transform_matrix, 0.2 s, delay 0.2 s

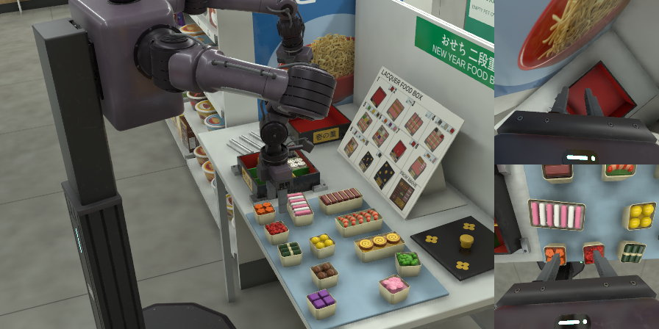R 304 -226 95, 0 0 -100, -14 -99 0, 63. L 696 279 175, 26 19 -95, 57 -82 -1, 30. Base. Camera -360 -1399 980, 39 78 -50, 88 -48 -6
right matrix: 0.990 -0.138 0.000 0.304 -0.138 -0.990 -0.003 -0.226 0.001 0.003 -1.000 0.095; gripper: 0.063
left matrix: 0.780 0.567 0.265 0.696 0.535 -0.824 0.188 0.279 0.325 -0.005 -0.946 0.175; gripper: 0.030
base: 0.000 0.000 0.000

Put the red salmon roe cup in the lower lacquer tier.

right matrix: 0.991 -0.132 0.001 0.274 -0.132 -0.991 -0.001 -0.265 0.001 0.001 -1.000 0.094; gripper: 0.064
left matrix: 0.780 0.567 0.265 0.696 0.535 -0.824 0.189 0.279 0.326 -0.005 -0.946 0.175
